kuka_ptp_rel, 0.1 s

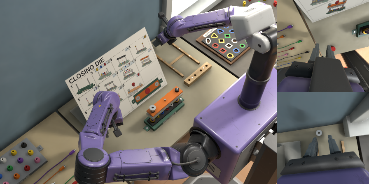R joints 86 42 71 80 -102 -52 -115, 677 -251 70, 53 1 -85, 3 -100 1, 36. L joints 127 59 39 120 -61 -77 44, 429 263 132, 0 0 -100, -50 -87 0, 26. Torso joints 700. Base. Camera -234 704 1496, 43 -39 -81, -69 -72 -2

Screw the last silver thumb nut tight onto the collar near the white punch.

R: PTP_REL {A1 -0.24, A2 -0.77, A3 -0.19, A4 -1.09, A5 0.17, A6 0.54, A7 -0.49}
